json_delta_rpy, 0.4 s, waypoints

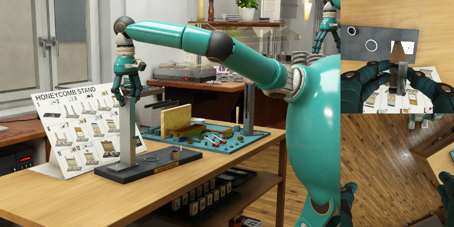R 399 -323 376, 0 -1 -100, 0 100 -1, 126, tips 0 -75 146, 12 74 147, -12 74 147. L 152 757 245, 0 -1 -100, -39 92 0, 18, tips 0 18 145, 12 -17 146, -12 -17 146. Base. Camera -1186 1211 480, 89 -41 -19, -41 -91 0

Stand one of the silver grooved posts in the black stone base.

{"right": {"position": {"x": -0.1, "y": -0.7, "z": -0.1}}, "left": {"position": {"x": 0.6, "y": -0.9, "z": -2.6}, "grip": 0.02, "thumb": {"thumb_x": 0.0, "thumb_y": -20.8, "thumb_z": -9.7}, "index": {"index_x": 0.0, "index_y": 17.2, "index_z": -7.3}, "middle": {"middle_x": 0.0, "middle_y": 17.2, "middle_z": -7.3}}, "base": {"forward": -0.1, "left": -0.1, "turn_left": 0.0}}
